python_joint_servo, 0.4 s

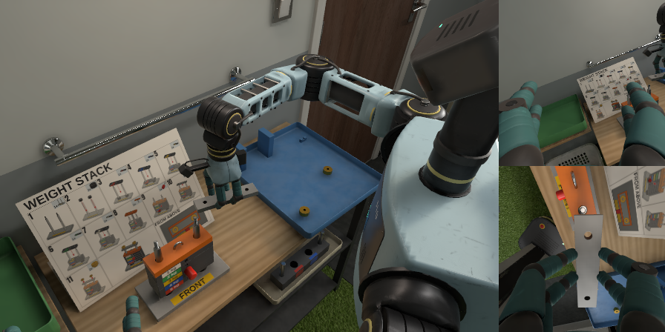R joints 88 35 -84 108 -90 96 -62, 430 -94 249, -1 -1 -100, 70 -72 0, 25, tips 18 -13 130, 19 29 131, -19 29 131, -19 -13 130. L joints 4 20 45 129 -89 83 -142, 444 322 416, 77 -63 -7, -62 -72 -32, 112, tips 19 66 131, 19 -66 131, -19 -66 131, -19 66 131. Torso joints 681. Base. Camera 190 451 871, 24 -71 -66, -94 -34 3
right.servo_j([1.530, 0.619, -1.461, 1.881, -1.571, 1.672, -1.082])
right.gripper.move(0.025)
right.move_thumb(0.018, -0.013, 0.130)
right.move_index(0.019, 0.029, 0.131)
right.move_middle(-0.019, 0.029, 0.131)
right.move_ring(-0.019, -0.013, 0.130)
left.servo_j([0.074, 0.344, 0.790, 2.253, -1.555, 1.445, -2.477])
left.gripper.move(0.112)
left.move_thumb(0.019, 0.066, 0.131)
left.move_index(0.019, -0.066, 0.131)
left.move_middle(-0.019, -0.066, 0.131)
left.move_ring(-0.019, 0.066, 0.131)
torso.move(0.681)
base.move(0.000, 0.000, 0.000)

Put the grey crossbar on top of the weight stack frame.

right.servo_j([1.540, 0.226, -1.486, 1.444, -1.615, 1.641, -1.376])
right.gripper.move(0.010)
right.move_thumb(0.018, 0.010, 0.118)
right.move_index(0.020, -0.010, 0.113)
right.move_middle(-0.018, -0.009, 0.114)
right.move_ring(-0.018, 0.021, 0.108)
left.servo_j([0.074, 0.343, 0.792, 2.254, -1.553, 1.447, -2.478])
